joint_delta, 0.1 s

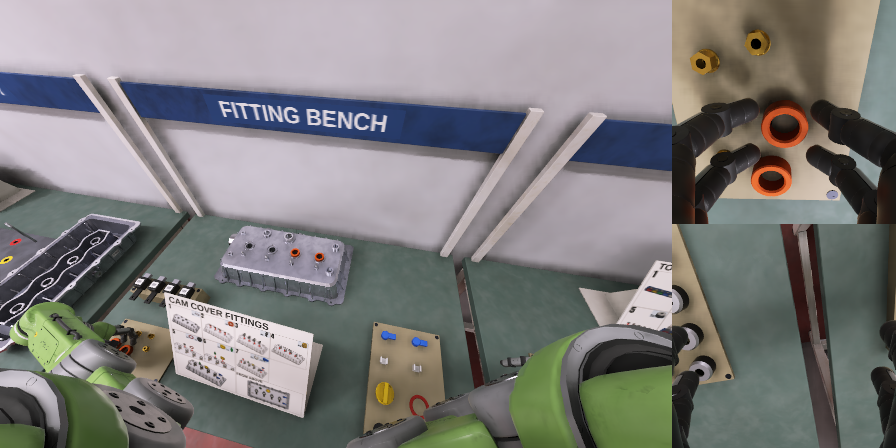R joints 77 -49 88 73 121 147 -21, 147 -493 168, 0 0 -100, 42 91 0, 126, tips 18 -74 147, 18 74 147, -18 74 147, -18 -74 147. L joints 62 26 36 16 28 -94 -49, 332 668 12, 0 0 -100, -96 27 0, 34, tips 19 25 146, 18 -25 147, -18 -25 147, -18 25 147. Torso joints 842. Base. Head -4 48. Camera 110 -4 813, 66 -4 -75, -7 -100 0

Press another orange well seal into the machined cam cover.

Ri500500500m500500500 L500510476500491521491501t500500500i500501500m500500500r500500500 B500500500
